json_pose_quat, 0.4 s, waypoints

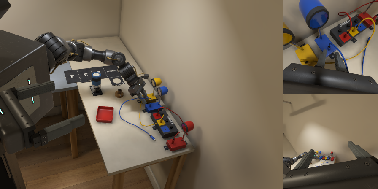R 386 -93 679, 47 88 -7, 88 -47 1, 110. L 349 684 74, 64 4 -77, -3 -100 -7, 27. Base. Camera 629 -394 1022, -21 74 -63, 92 37 12
{"right": {"position": [0.386, -0.093, 0.679], "rotation": [0.347, -0.624, -0.381, -0.587], "gripper": 0.110}, "left": {"position": [0.349, 0.684, 0.074], "rotation": [0.029, -0.940, 0.026, -0.338], "gripper": 0.027}, "base": [0.000, 0.000, 0.000]}

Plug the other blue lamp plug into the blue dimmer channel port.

{"right": {"position": [0.386, -0.094, 0.679]}, "left": {"position": [0.321, 0.644, 0.121], "rotation": [0.111, -0.867, 0.358, -0.329], "gripper": 0.030}, "base": [0.001, 0.000, 0.000]}
